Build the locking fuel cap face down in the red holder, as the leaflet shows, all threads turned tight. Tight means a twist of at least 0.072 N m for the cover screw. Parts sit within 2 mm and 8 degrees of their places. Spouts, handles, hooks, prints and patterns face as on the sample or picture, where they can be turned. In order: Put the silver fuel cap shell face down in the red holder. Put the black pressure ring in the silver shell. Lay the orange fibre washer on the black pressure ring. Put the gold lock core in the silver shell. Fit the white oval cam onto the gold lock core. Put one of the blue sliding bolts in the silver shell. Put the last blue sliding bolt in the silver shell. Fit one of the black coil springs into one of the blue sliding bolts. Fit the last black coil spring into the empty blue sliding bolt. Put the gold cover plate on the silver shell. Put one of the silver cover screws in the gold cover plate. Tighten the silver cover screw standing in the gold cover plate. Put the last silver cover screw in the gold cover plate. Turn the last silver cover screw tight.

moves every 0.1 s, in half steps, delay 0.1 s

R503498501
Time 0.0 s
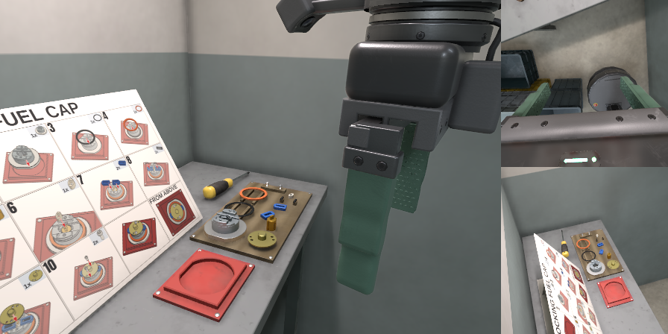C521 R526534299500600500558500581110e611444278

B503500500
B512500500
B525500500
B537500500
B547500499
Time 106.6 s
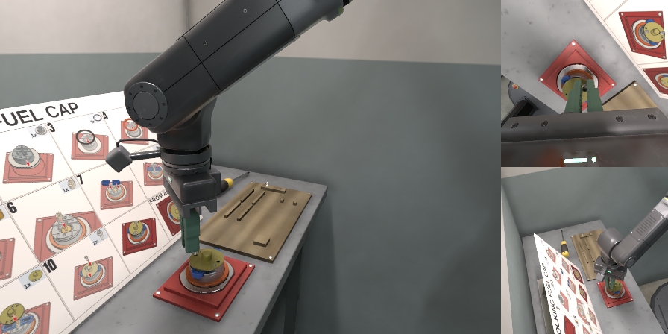C521 R479575353500600500453500588008e541453325

R503504501
hold
hold
R502504499
R502508499
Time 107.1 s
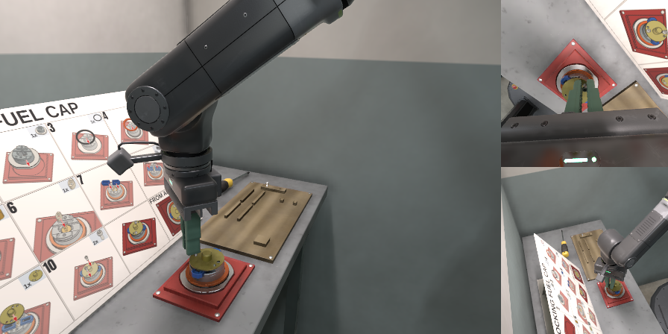C521 R480576353500600500453500588008e541453325

R503510501
R503508501500504500500
R503504501500526500500
R503500503500554500500
R504500505500582500500
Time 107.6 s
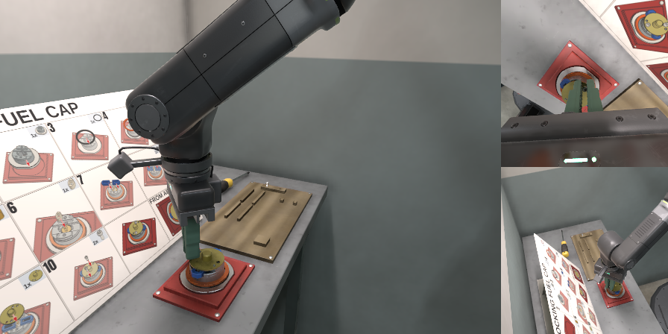C521 R479578353500600500466500594008e540455326

R502500506500604500500
R504500505500614500500
R507500506498616501500
R507500506498614501500
R508500505500612500506
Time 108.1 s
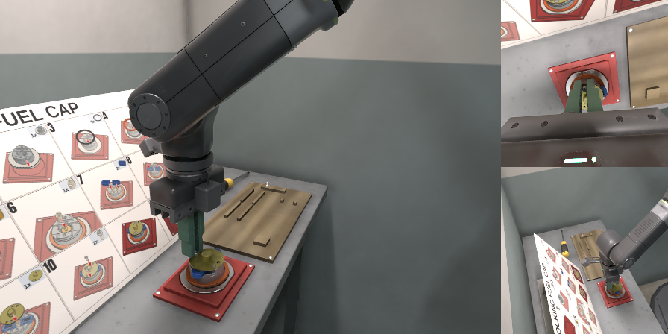C521 R480578354500600500561500579008e540455326

R508500503500606500500
R507500502500584500500
R503502501500514500500
R498500501500444500500
R497498499500404500500
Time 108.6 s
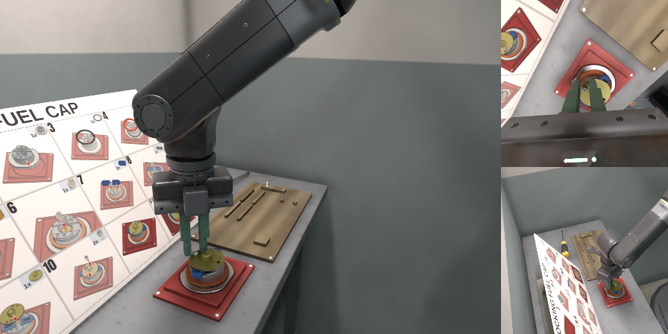C521 R481579355500600500596500530014e540455327

R498498494500390500500
R498498494500386500500
R498496494500386500500
R500496494500386500500
R502498493501388502494
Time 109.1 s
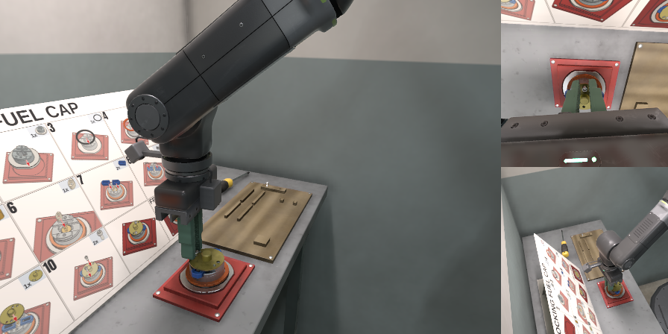C521 R479578354500600500515500599014e540455326

R504498494501396502500
R505498496500418500500
R502498499500486500500
R501498504500556500500
R500498506500594500497
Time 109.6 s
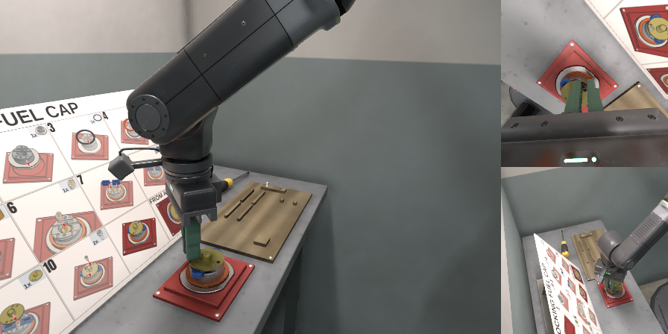C521 R480578353500600500456500590008e540454326

R502498506500610500500
R503498507500614500500
R505498507500614500500
R507498506500614500500
R506498504500612500505
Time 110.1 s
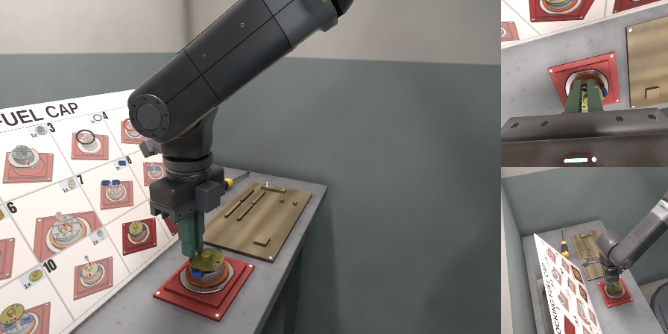C521 R480578354500600500561500579008e540455326

R508498503500604500500
R507498502500584500500
R503498501500514500500
R500498500500442500500
R497500497500404500500
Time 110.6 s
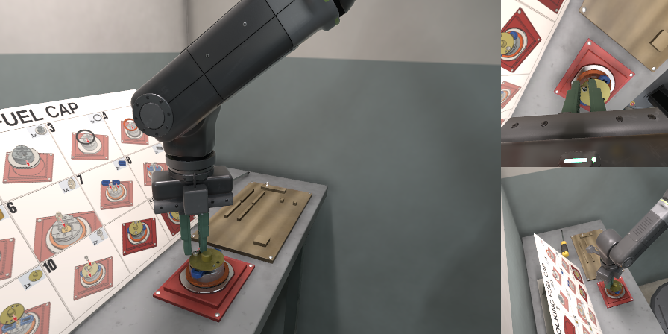C521 R480578355500600500593500536013e540454327

R496500495500392500500
R498498494500388500500
R500498494500386500500
R500498494500386500500
R502498493500388500494
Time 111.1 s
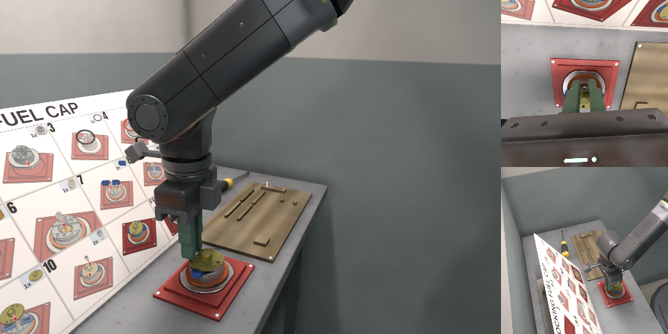C521 R479579354500600500516500599013e540455326

R504498494500396500500
R505498496500416500500
R502498499500484500500
R501498504498558501500
R500498506498596501500
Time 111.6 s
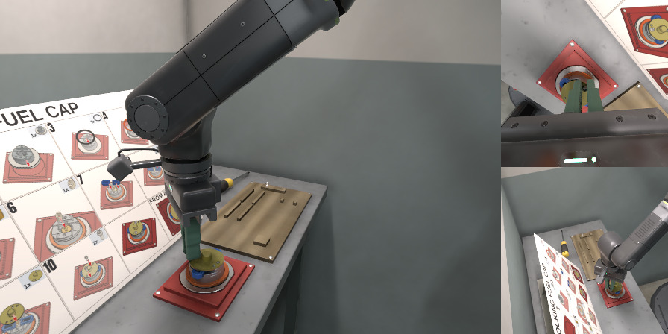C521 R479578353500600500462500592008e540455325

R502498506500610500500
R503498507500614500500
R505498507500614500500
R507498506500614500500
R506498504500612500505
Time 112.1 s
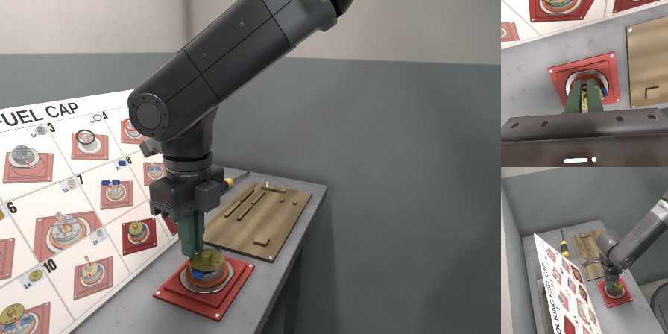C521 R480578354500600500561500579008e540455327

R508498503500604500500
R507498502500582500500
R503498501500514500500
R500500500500444500500
R497500497500404500500
